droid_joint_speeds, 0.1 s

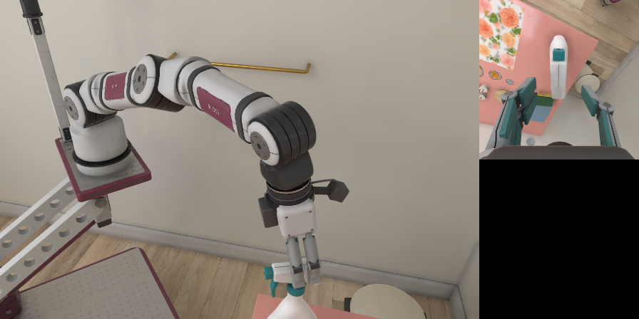R joints 73 62 -29 30 34 88 115, 454 -713 286, 16 -6 -98, 37 93 0, 70. Torso joints 379. Camera 140 -1052 783, 42 72 -55, 86 -51 0

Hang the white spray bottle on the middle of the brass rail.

[-0.05, 0.00, 0.02, 0.22, 0.02, -0.21, -0.06, 0.46, 0.000]
